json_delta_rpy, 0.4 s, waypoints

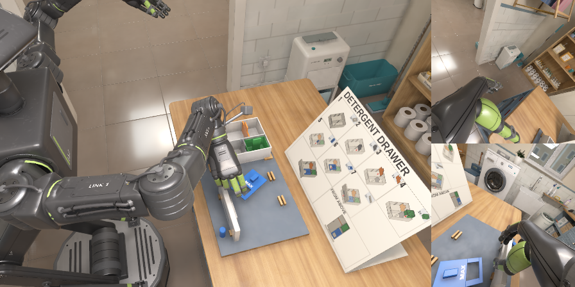R 526 -190 117, 20 -16 -97, -1 -99 16, 36, tips 15 21 125, 24 73 126, 7 73 125, -10 40 66, -21 39 60. L 430 431 308, 61 -59 -52, -44 -80 40, 96, tips 15 12 123, 21 -106 124, 4 -106 125, -13 -107 122, -28 -104 102. Base. Camera 348 -645 892, 16 61 -78, 97 -25 0

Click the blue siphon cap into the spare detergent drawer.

{"right": {"position": {"x": -54.4, "y": -77.0, "z": -7.6}, "rotation": {"roll": -3.3, "pitch": 9.7, "yaw": -1.9}, "thumb": {"thumb_x": 0.1, "thumb_y": -0.3, "thumb_z": -0.1}, "index": {"index_x": 0.0, "index_y": 0.1, "index_z": 0.0}, "middle": {"middle_x": 0.0, "middle_y": 0.1, "middle_z": 0.0}, "ring": {"ring_x": 0.0, "ring_y": 0.1, "ring_z": 0.2}, "little": {"little_x": 0.1, "little_y": -0.3, "little_z": -0.4}}, "left": {"position": {"x": -0.2, "y": 0.1, "z": 0.1}, "rotation": {"roll": 0.1, "pitch": -0.1, "yaw": 0.0}}, "base": {"forward": 0.1, "left": -0.1, "turn_left": 0.0}}
